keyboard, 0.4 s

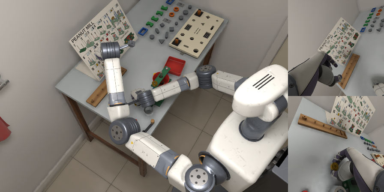R -67 1243 724, 0 100 0, -38 0 92, 23, tips 14 28 124, 24 65 125, 6 66 125, -10 43 56, -22 42 51. L -183 967 791, 0 100 0, 44 0 -90, 16, tips 15 -25 125, 15 -69 126, 6 -43 74, -10 -40 66, -21 -39 59. Base. Camera 1268, -2 85 53, 100 2 0

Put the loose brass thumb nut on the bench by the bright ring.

R> f8 x15 thumb -1 -10 4 index 0 4 2 middle 0 4 2 L> x1
